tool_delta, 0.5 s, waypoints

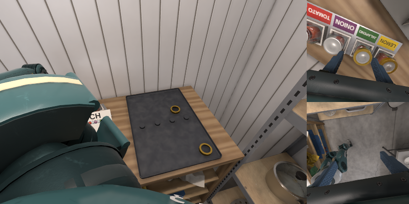R 338 196 -357, 0 100 0, 35 0 -94, 110. L -469 502 504, 1 100 -1, -70 0 -71, 72. Base. Head 50 42. Camera 634, 0 67 74, 100 0 0

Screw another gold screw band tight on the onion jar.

R500500500 L612337496503509431502 B500500500 E499500
